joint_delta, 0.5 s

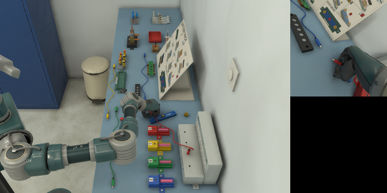R joints 90 25 -105 84 -136 57 -102, 690 -18 0, 16 0 -99, 99 2 16, 12, tips 17 28 107, 17 66 108, 6 43 74, -10 40 66, -22 39 59. Torso joints 566. Base. Camera 137 -803 1040, 39 61 -69, 84 -54 1

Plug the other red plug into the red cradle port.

R496502498496497493499501t500500500i500500500m500500500r500500500l500500499 B500500500
